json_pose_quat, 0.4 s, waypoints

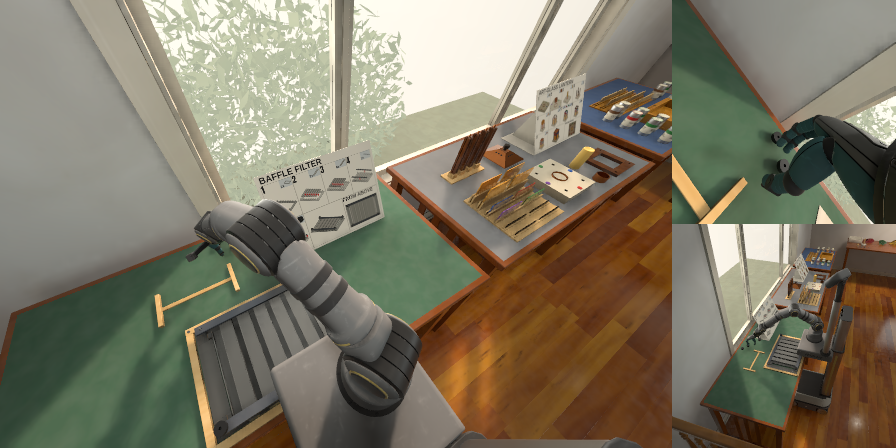R 589 212 91, -1 0 -100, 98 19 -1, 40, tips 12 13 104, 20 65 105, 5 66 105. Base. Camera 7 120 742, 56 -33 -76, -51 -86 0
{"arm": {"position": [0.589, 0.212, 0.091], "rotation": [0.002, -0.638, -0.770, 0.003], "gripper": 0.040, "thumb": [0.012, 0.013, 0.104], "index": [0.020, 0.065, 0.105], "middle": [0.005, 0.066, 0.105]}, "base": [0.000, 0.000, 0.000]}

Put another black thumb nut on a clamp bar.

{"arm": {"position": [0.653, 0.168, 0.054], "rotation": [0.001, -0.639, -0.769, -0.001]}}
